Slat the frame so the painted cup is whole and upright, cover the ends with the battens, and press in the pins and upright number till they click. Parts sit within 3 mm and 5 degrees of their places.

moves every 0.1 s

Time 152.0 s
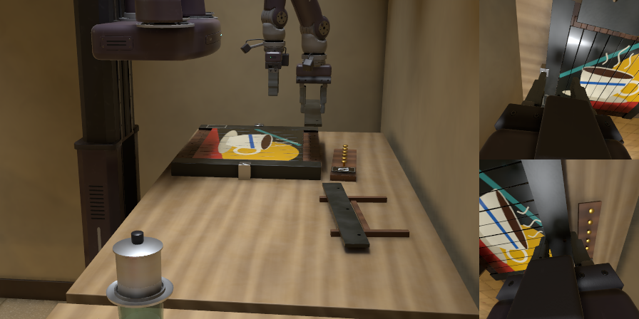C515 R552583678501600501599499489044e517471651 L525579727499600500489500401049e520452724

hold
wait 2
R499499498
hold
R499499498
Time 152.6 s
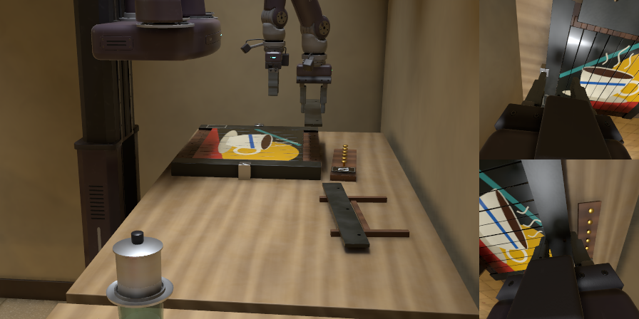C515 R552583678501600501599499489044e517471651 L525579727499600500490500401049e520452724

hold
hold
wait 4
R500509498499500500500
R500520497
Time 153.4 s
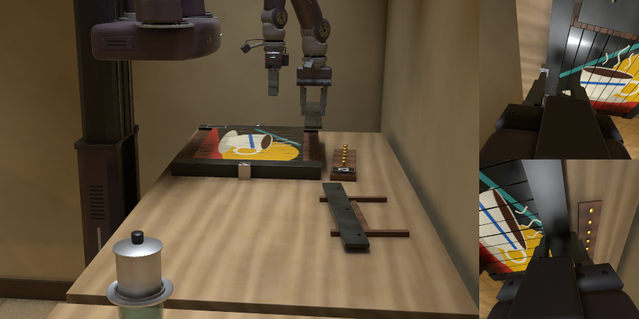C515 R552587677501600500599499489044e518473651 L525579727499600500490500401049e520452724

R500529497499500500500
R500533498499500500500
R499532498499500500500
R498527499499500499500
